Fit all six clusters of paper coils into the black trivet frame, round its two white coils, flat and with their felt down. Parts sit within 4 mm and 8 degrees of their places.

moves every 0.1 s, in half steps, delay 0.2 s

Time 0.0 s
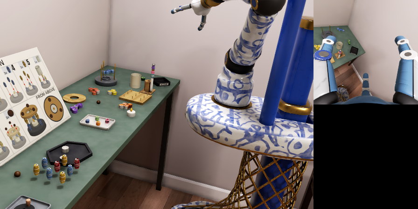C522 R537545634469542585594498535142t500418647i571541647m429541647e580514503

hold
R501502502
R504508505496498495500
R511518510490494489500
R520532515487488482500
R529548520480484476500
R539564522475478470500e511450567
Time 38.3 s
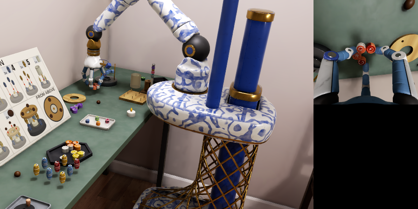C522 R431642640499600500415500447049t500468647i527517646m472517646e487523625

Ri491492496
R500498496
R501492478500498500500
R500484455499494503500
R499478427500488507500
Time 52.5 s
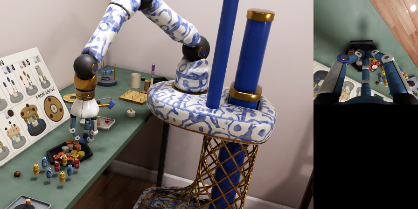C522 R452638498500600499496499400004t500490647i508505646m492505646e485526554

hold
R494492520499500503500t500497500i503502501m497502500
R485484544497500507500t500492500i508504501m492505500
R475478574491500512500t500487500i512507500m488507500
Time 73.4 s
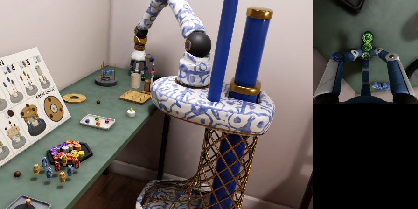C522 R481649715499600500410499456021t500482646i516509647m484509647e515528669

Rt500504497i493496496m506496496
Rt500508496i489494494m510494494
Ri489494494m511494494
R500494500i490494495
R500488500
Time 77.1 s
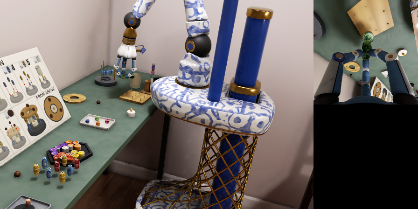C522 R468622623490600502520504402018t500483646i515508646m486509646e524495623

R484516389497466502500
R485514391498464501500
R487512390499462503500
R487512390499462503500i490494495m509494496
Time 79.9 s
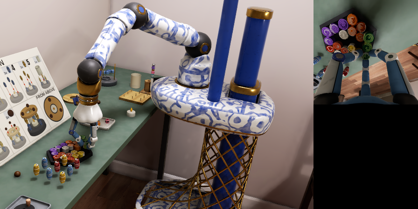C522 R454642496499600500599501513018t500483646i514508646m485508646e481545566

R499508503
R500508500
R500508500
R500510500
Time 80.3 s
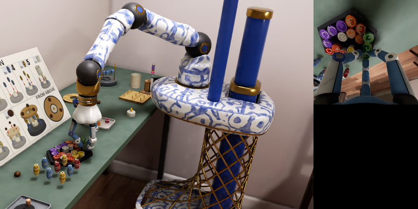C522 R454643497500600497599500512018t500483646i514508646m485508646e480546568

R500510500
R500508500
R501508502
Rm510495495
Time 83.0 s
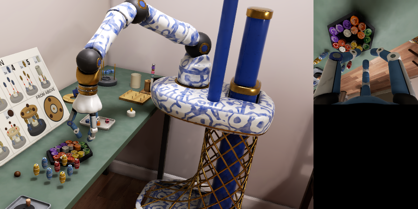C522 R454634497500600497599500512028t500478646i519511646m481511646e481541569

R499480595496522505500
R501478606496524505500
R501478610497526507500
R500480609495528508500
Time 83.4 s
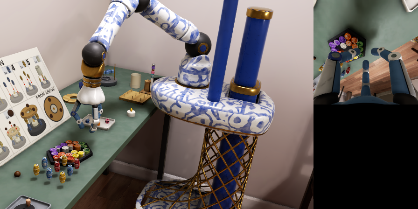C522 R453631511496600495600504501032t500476646i520512646m479512646e482530581

R500480609494528506500
R503482609496528505500
R502482608496528505500
R499482607496528505500
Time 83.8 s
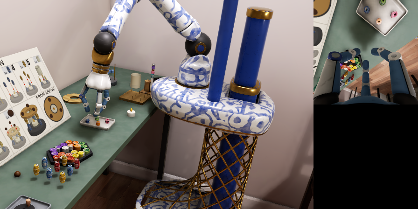C522 R453627535489599492598509481032t500476646i520512646m479512646e490515596

R500484609496528505500
R500486609498526504500
R499486607499526503500
R499486607499526503500
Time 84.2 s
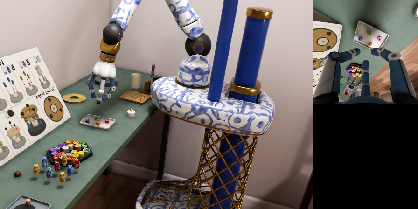C522 R453624558483598492591512461032t500476646i520512646m479512646e501505608

R499486607499526503500
R502486608500526500500
R502488608500526500500
R500488609501526502500
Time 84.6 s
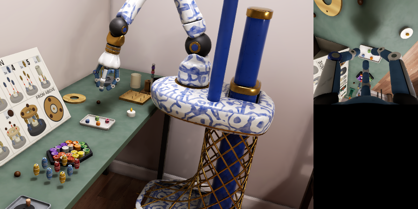C522 R453621581479598494582514444032t500476646i520512646m479512646e511500616

R500486609501524502500
R502484608502524499500
R504484607502524499500
R505484606503524501500
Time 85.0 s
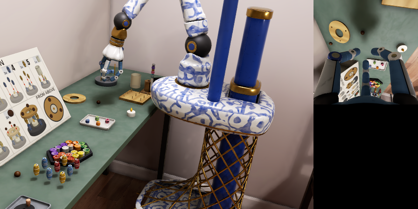C522 R453618604478597497570514430032t500476646i520512646m479512646e519497623

R506484607503524501500
R506484607502524499500
R506484607500524500500
R506486607500524500500
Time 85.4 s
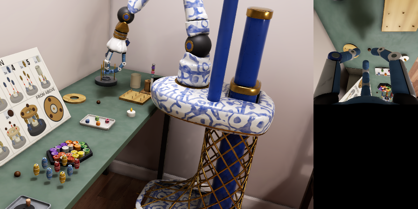C522 R454615628478598502556514419032t500476646i520512646m479512646e525496628

R506486607502524499500
R504488607501526497500
R502492608501526497500
R500498609499526498500
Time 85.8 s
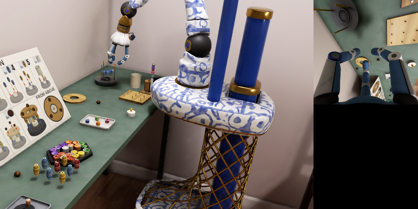C522 R455612651479598505541513410032t500476646i520512646m479512646e528497634

R498502608499528498500
R492510607498532497500
R487518606497532495500
R480530603496534493500
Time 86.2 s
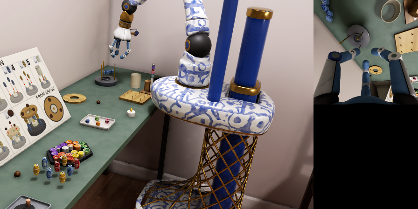C522 R455611674482598507523511403032t500476646i520512646m479512646e527502643

R474538602496534493500
R468546596495534492500
R467554590495534492500
R464562582496532493500
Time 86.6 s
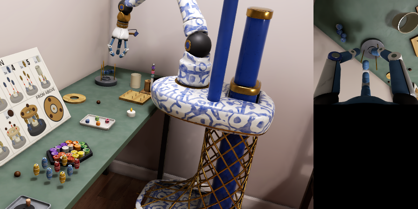C522 R452616696488599506499506400032t500476646i520512646m479512646e519513657

R463568576497530495500
R466570566497524495500
R470568557500518496500
R476554541502512499500
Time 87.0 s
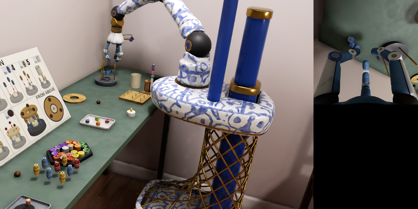C522 R445629715495600503475502403032t500476646i520512646m479512646e507533668

R484540527503508501500
R491520513
hold
hold
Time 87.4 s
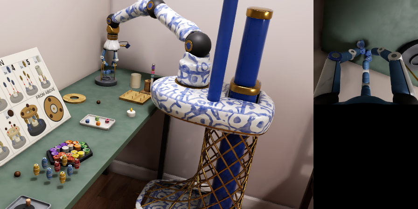C522 R441641725498600502465501406032t500476646i520512646m479512646e499552672

hold
R493510507
R485520514499502503500
R488528510
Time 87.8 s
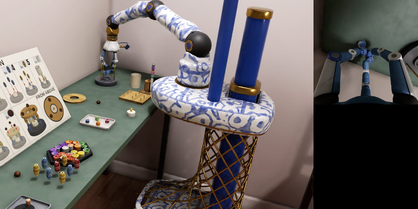C522 R440642725498600503465502406032t500476646i520512646m479512646e499552672

R495526503
R500522500
R500516500
R500508500
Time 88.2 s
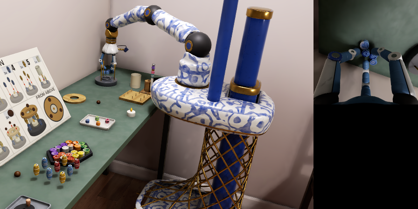C522 R438647727497600502464501407032t500476646i520512646m479512646e498559673

hold
hold
Rt500504500i496498500m504498500
hold
Ri496498500m504497500
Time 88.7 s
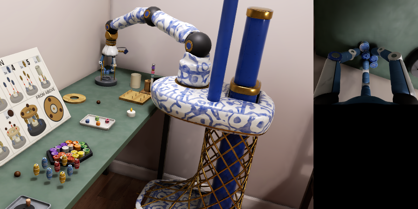C522 R438649727497600503464501407032t500476646i520512646m479512646e497560673

Rt500504500i496498500m504497500
Rt500504500i496498500m504497500
Ri496498500m504498500
Rt500499500i499499499m501499499
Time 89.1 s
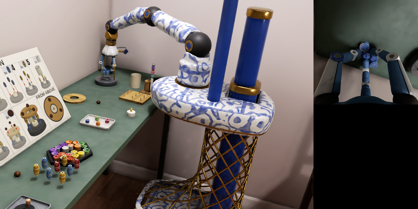C522 R438649727497600503464501407023t500480646i516510646m483510647e497560673

Rt500503498i495497497m505497497
Rt500507497i491495495m509495495
Rt500509496i489494494m511494494
R500496500
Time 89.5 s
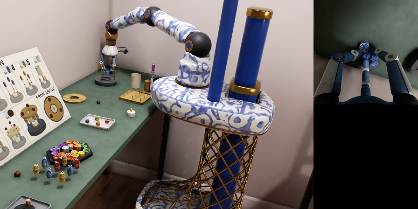C522 R438649727497600503464501407020t500481646i515509646m485508647e497560673

R500492500i490494495
R502484499m510494495
R504476500
R506472498
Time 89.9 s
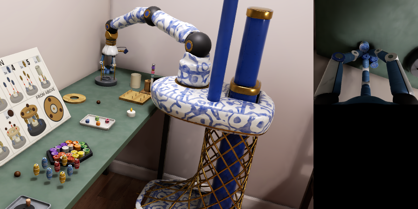C522 R438648727497600503464501407018t500483646i514508646m486508646e497559673

R509472499
R507478500
R504488500
hold
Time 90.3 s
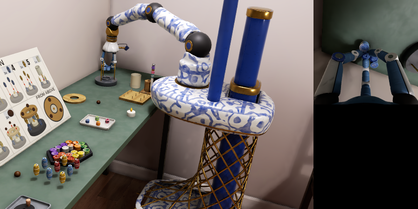C522 R440643726497600503464501407018t500483646i514508646m486508646e499554673

hold
R505478490500502500500
R509454477
R513428461502506503500
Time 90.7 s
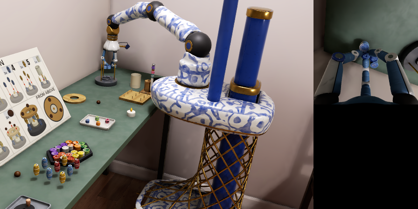C522 R440641726497600503464501407018t500483646i514508646m486508646e499553673

R513416449502510506500
R513412438503514508500
R511416427502516511500
R509428416503516512500
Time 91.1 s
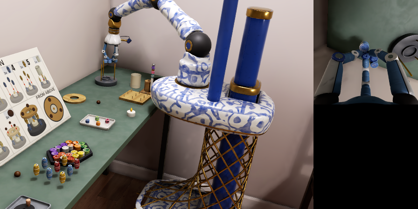C522 R442628719494600504460502408018t500483646i514508646m486508646e505536668

R508438408502516511500
R504454398499514510500
R501470393498510511500
R499486390496508509500
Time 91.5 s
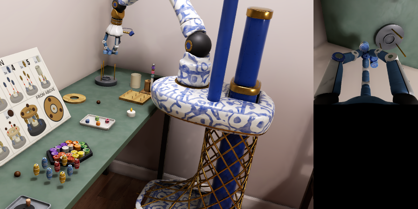C522 R444613702487599508450501413018t500483646i514508646m486508646e513515655

R500496388496506505500
R500506388495502503500
R499512390495500503500
R499516390495500503500
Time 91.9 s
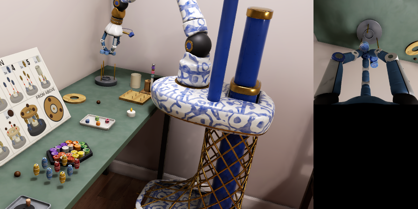C522 R444609678481598508445496417018t500483646i514508646m486508646e517504642

R498518392
R498522392496500500500
R498524392494498502500
R500522391494498502500
